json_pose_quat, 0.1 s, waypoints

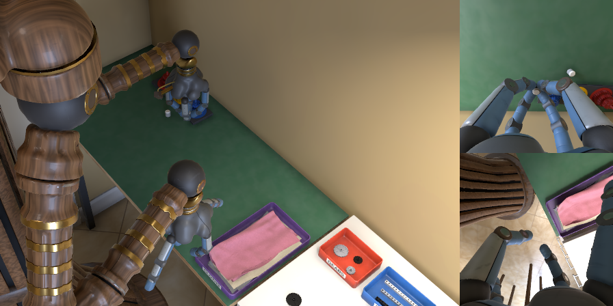R 299 -214 974, -1 5 -100, 54 -84 -5, 28, tips 0 -24 179, 146 0 157, 0 24 179, -146 0 158. L 512 320 868, 1 0 -100, -88 48 0, 11, tips 0 15 178, 14 0 178, 0 -15 178, -16 0 178. Base. Camera 21 -1018 2297, 29 59 -75, 91 -41 3
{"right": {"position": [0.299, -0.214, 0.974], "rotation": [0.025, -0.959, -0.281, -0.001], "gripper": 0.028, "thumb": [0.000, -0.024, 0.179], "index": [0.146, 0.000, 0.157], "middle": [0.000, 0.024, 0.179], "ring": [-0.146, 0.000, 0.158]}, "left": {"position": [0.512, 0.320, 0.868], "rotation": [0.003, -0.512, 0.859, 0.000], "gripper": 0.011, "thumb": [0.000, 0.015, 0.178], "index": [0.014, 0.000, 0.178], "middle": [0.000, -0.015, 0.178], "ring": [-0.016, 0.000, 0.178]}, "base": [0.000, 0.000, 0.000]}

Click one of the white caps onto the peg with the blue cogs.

{"right": {"position": [0.299, -0.213, 0.974], "rotation": [0.029, -0.960, -0.277, -0.002], "thumb": [0.000, -0.023, 0.179], "index": [0.146, 0.000, 0.158], "middle": [0.000, 0.023, 0.179], "ring": [-0.146, 0.000, 0.157]}, "left": {"position": [0.532, 0.345, 0.883], "gripper": 0.000, "thumb": [0.000, -0.004, 0.166], "index": [-0.013, 0.000, 0.159], "middle": [0.000, 0.012, 0.159], "ring": [0.012, -0.001, 0.159]}}
